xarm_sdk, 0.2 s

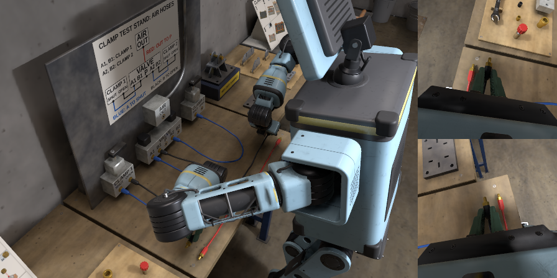R 310 -269 69, -1 -60 -80, -100 1 1, 14. L 310 319 69, -1 60 -80, 100 0 -1, 14. Base. Camera -71 878 1082, 38 -64 -67, -86 -51 1
right.set_servo_cartesian([310.3, -269.4, 69.1, 179.3, -36.8, -90.2])
right.set_gripper_position(106)
left.set_servo_cartesian([309.6, 319.4, 69.2, -179.4, -36.8, 89.7])
left.set_gripper_position(106)
base.move(0.0, 0.0, 0.0)

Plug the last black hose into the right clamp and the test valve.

right.set_servo_cartesian([316.4, -267.4, 75.1, 179.3, -36.8, -88.2])
right.set_gripper_position(4)
left.set_servo_cartesian([315.3, 317.2, 74.7, -179.4, -36.8, 88.0])
left.set_gripper_position(0)
